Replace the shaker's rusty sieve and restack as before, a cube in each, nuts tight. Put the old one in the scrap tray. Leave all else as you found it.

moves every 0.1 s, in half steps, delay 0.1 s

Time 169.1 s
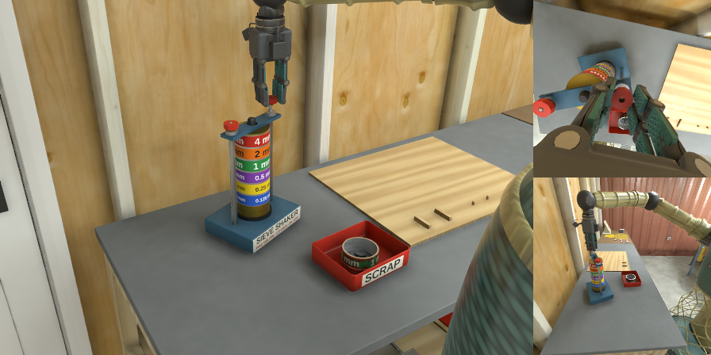C528 R502597530500600500592500540029e609533477

R500510500
R499508498
R499508498
R500508500
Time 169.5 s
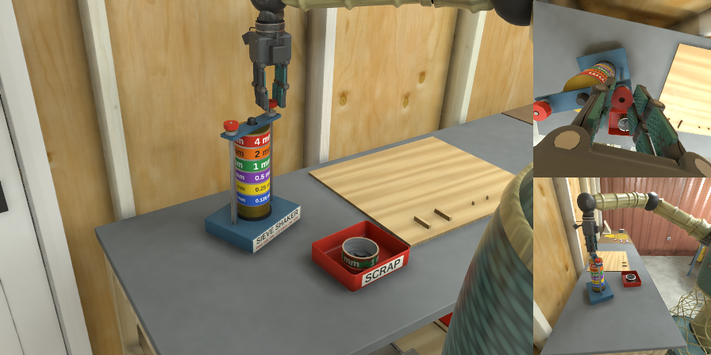C528 R502599530500600500592500540029e609533477

R500510500
R500500500
hold
hold
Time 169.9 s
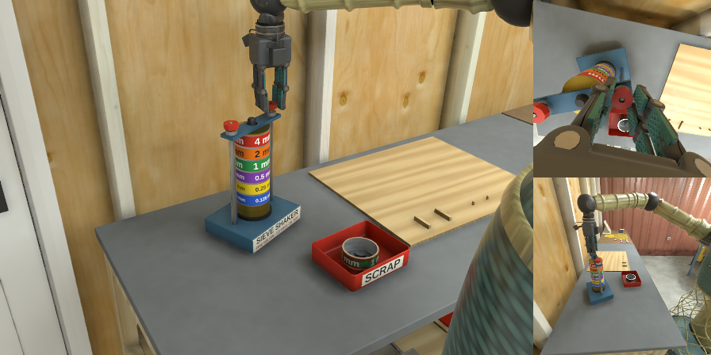C528 R502600530500600500592500540029e609534477

hold
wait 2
R499500498500544500500
R499500498500588500500
R499500498500604500500e491476487
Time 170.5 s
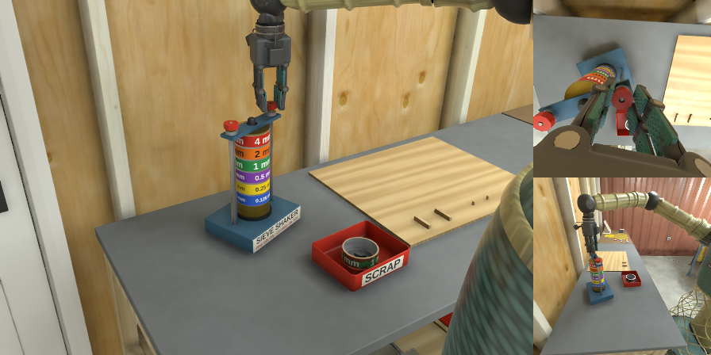C528 R502600530500600500598500519029e609533477

R499500498500606500500
R500500500500606500500e490476485
R500500500502604499500
R500500500502606499500e487472484
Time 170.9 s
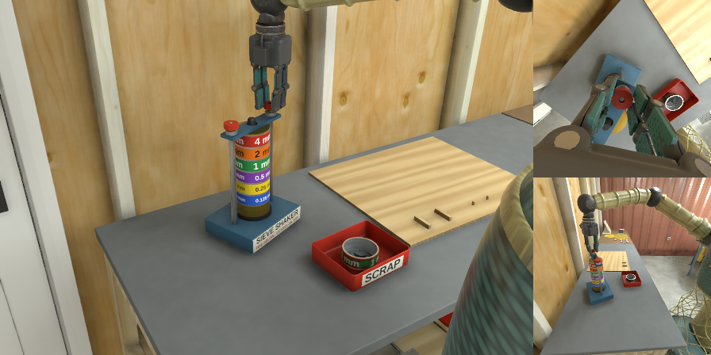C528 R502600530499600499582500443029e607527473

R500500500502604499500
R500498500502606499500
R500498500502610499500e479472477
R500498500502610499500
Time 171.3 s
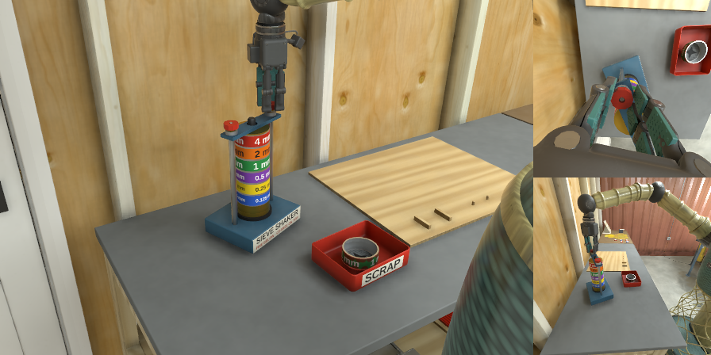C528 R502601530499600500516500401029e603521469

R500498500502610499500
R500498500502610499500e473470474
R500498500502612499500
R500498500502612499500
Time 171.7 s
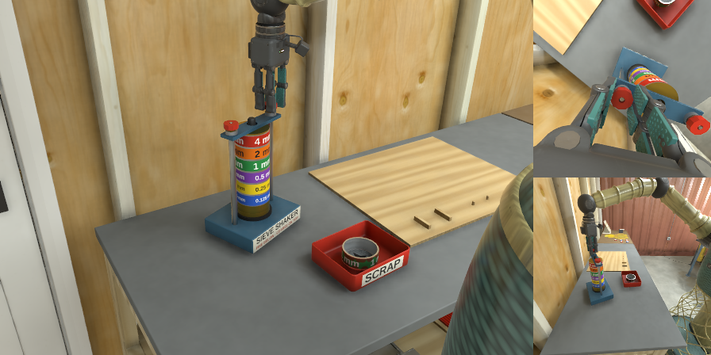C528 R502601530499600500438499422029e599515464

R500498500502612499500e465472468
R500498500502610499500
R500498500501610497500
R500498500501612497500e460478467
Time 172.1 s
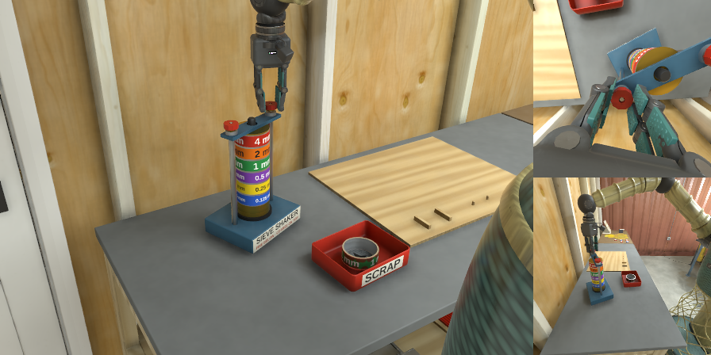C528 R502601530499600500400499495029e591509457

R500498500502610499500
R502498499502610499500
R502498499502610499500
R502498499500612500500e455490465
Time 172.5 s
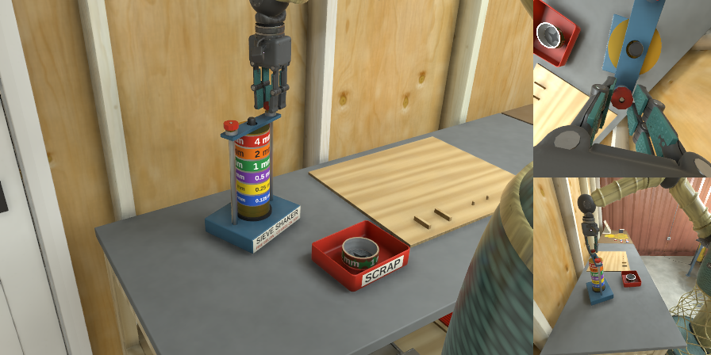C528 R502601530500600500429500571029e583504450

R502498499500610500500
R502498499502582499500
R502498499501536497500
hold
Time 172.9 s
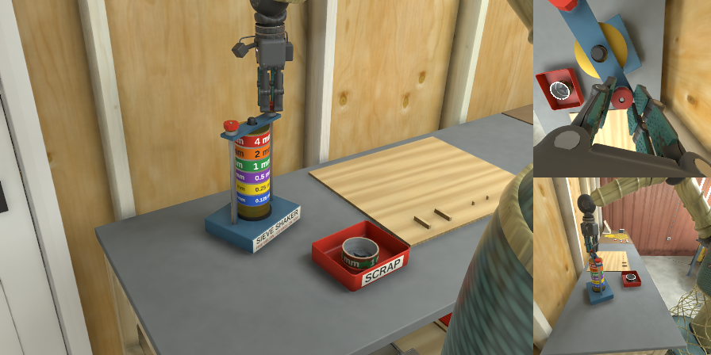C528 R502601530500600500489500599029e573502443

R502498499
hold
R500498500500500500500
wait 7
R500498500500494500513
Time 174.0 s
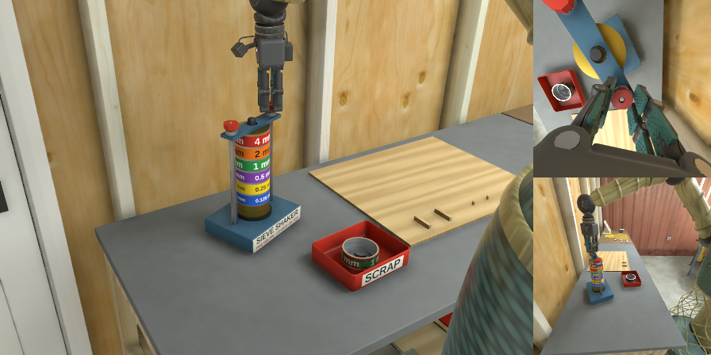C528 R502601530500600500490500599029e573503443

R502498499500482500500
R502498499500448500500
R501500497500410500500
R499500498500394500500e545510535
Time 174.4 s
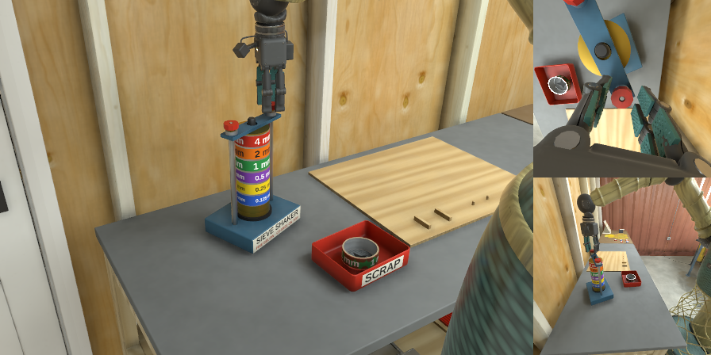C528 R502601530500600500471500596042e575503444

R500500500500390500500
R500500500500390500500
R500500500500392500500e542518537
R499500498500390500500
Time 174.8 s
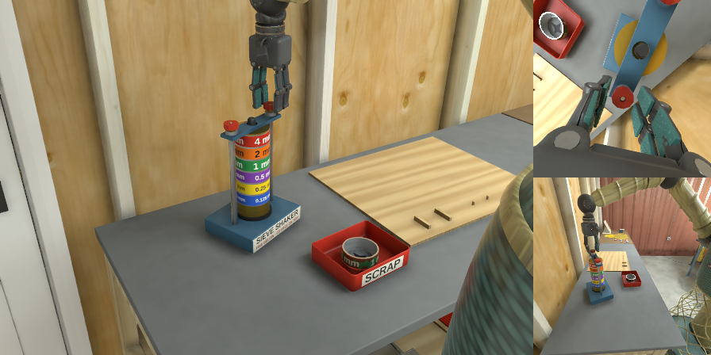C528 R502601530500600500406500535042e587506453

R500502500498392501500
R500502500497390499500e536528535
R498500501500392500500
R499500498500392500500e535528532
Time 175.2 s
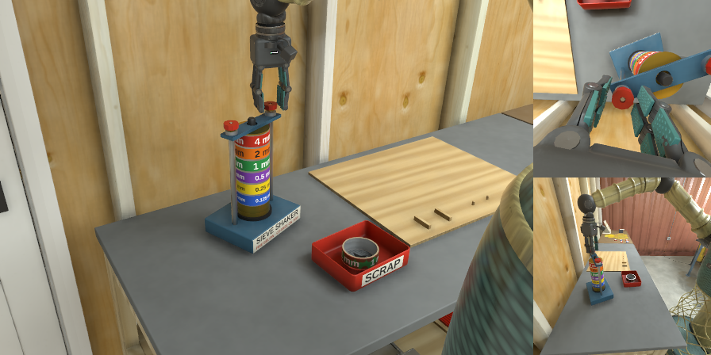C528 R502601530500600500407500463042e593510459

R499498498500392500500
R500500500500392500500
R500500500500392500500e526530527
R499500498499390498500
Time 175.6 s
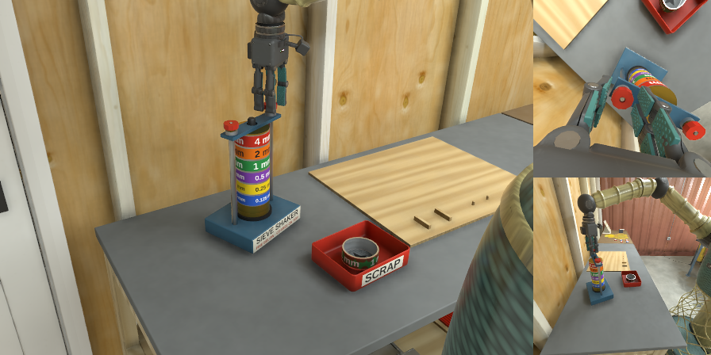C528 R502601531500600500463500407042e599516465

R500502500500390500500
R499500498498390501500e521530523
R499500498500390500500
R500500500500392500500e517532520
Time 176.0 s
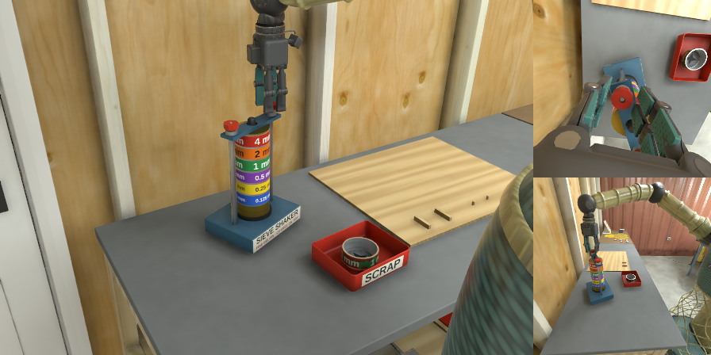C528 R502601530500600500554500416042e605524471

R499500498499392498500
R500500500500392500500e514528518
R499500498500396500500
R502500499500396500500e511528517
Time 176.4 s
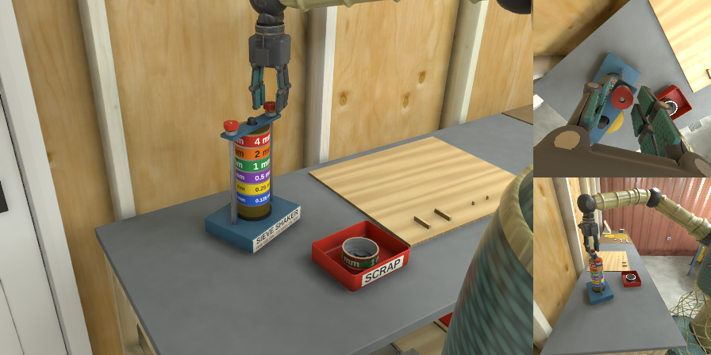C528 R502601530500600500596500472042e607529474

R500500500500398500500
R500502500500432500500
R499500498500472500500
hold
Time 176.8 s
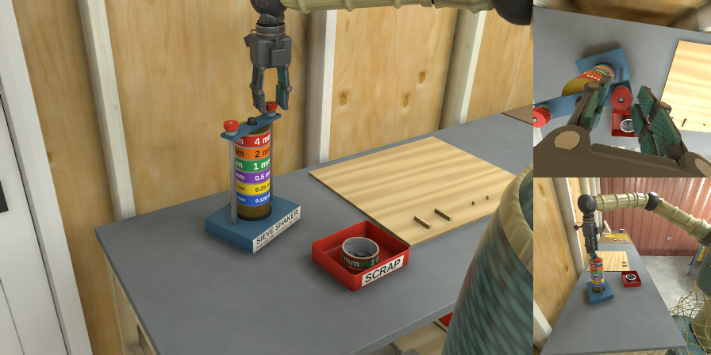C528 R502601531500600500592500538042e610533477

hold
R498500501500508500481
R498500501500518500500
R499498498500552500500e496494497
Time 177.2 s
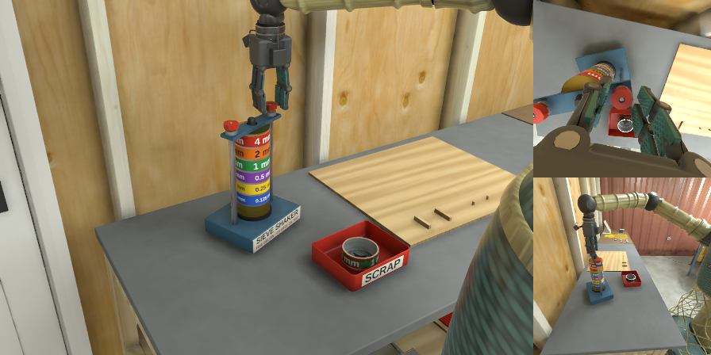C528 R502601531500600500592500539042e609533477

R501498497500586500500
R499498498500600500500
R499498498500604500492e488474486
R499498498500606500500
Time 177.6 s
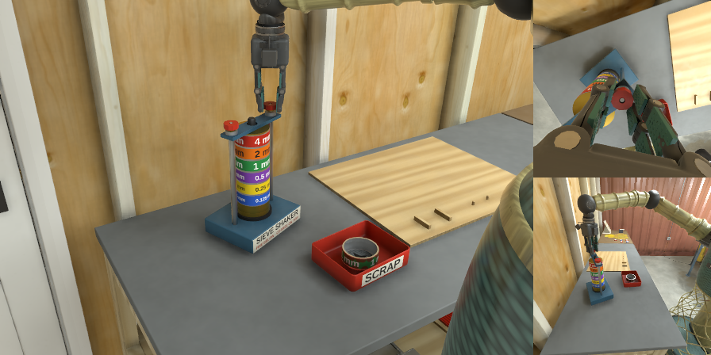C528 R502601530500600500599500485028e608530475

R500498500500608500500
R499498498500608500500e484472482
R499498498502610499504
R499498498500610500500e481472481
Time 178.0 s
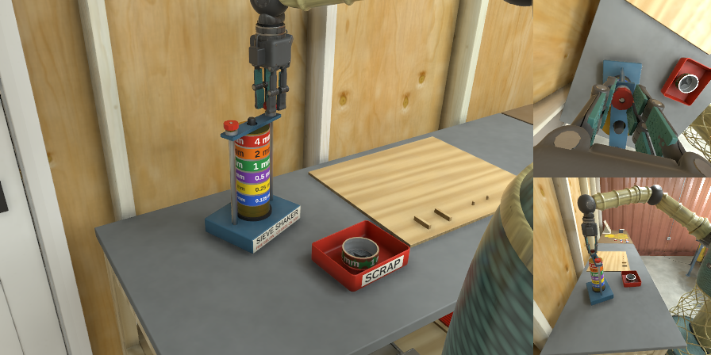C528 R502601530499600500557500418027e605524471

R499498498500610500500
R499498498502610499500e476470476
R497498499502608499500
R498498501500610500500
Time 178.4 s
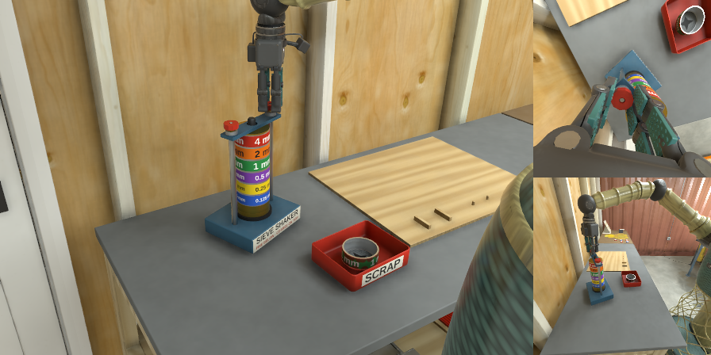C528 R502601530500600500478500403028e601518467

R498498501500608500500e472472472
R498498501502608499500
R498498501502610499500e468474469
R498498501502610499500
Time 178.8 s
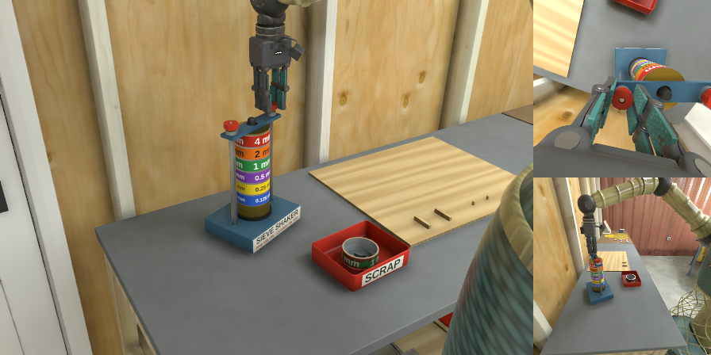C528 R502601530500600500413500450028e594511460

R498498501502610499500
R500498500502610499500e460478467
R500498500502608499500
R500498500502610499500
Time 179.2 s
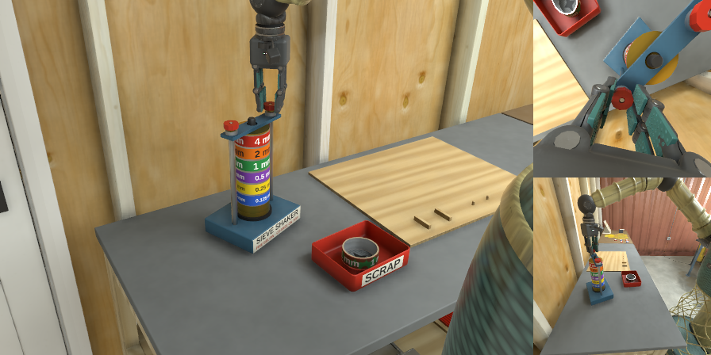C528 R502601530500600500405500531027e587506454

R500498500502608499500e455486465
R500498500502608499500
R500498500500608500500
R500496500502574499500
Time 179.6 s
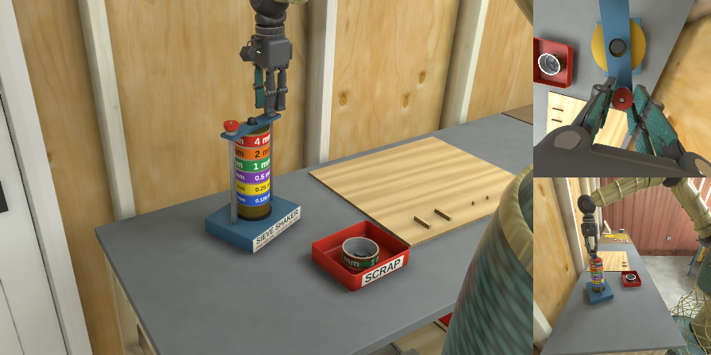C528 R502601530500600500458500591027e577503446

R500496500501528497500
hold
R500496500500500500500
R500496500500500500514
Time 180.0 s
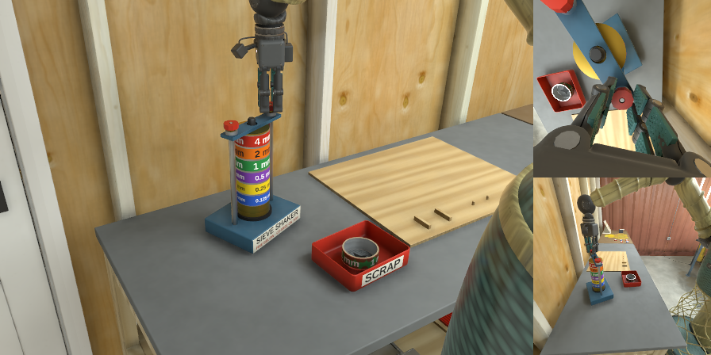C528 R502601530500600500490500600027e573503442

R500496500500494500500
R500498500500486500500
R502502499500454500500e524504519
R499502498500416500500
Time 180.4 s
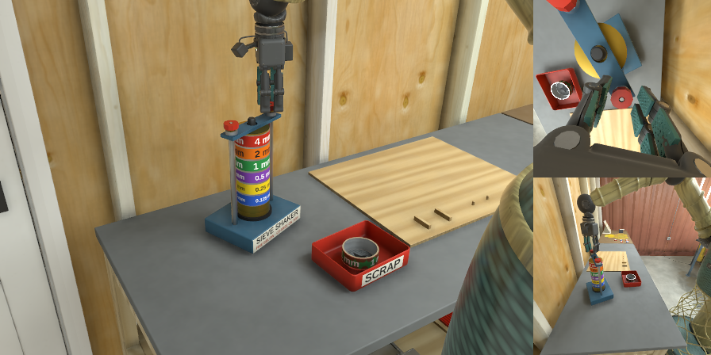C528 R502601531500600500485500599042e573503443

R500500500500396500500
R502500499499392498500e545514539
R499500498499390498500
R500500500498390501500
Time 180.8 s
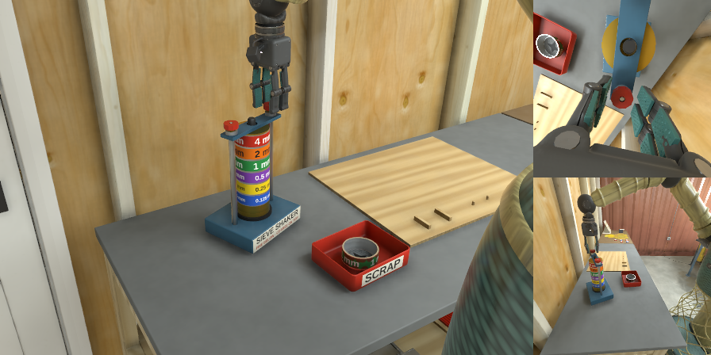C528 R502601530501600500424500565042e582505450

R500500500498392501500
R499500498500392500500e541524535
R499500498500390500500
R501500502500392500500
